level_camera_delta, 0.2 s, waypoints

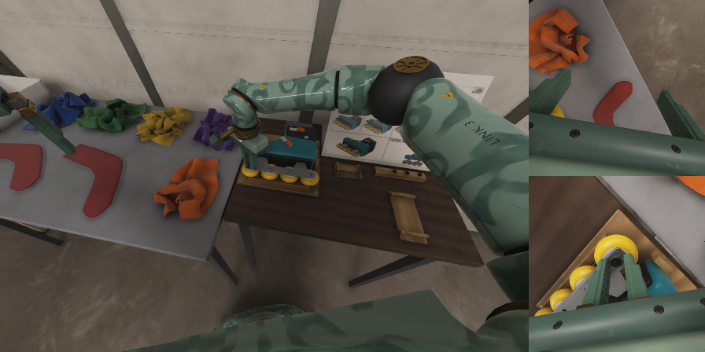R -44 437 386, 1 100 1, -71 0 71, 19. L -366 209 183, 0 100 0, -81 0 -59, 110. Base. Camera 1317, 0 80 61, 100 0 0

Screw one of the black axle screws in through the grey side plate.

R501500501500441500500 L500500500 B500500500
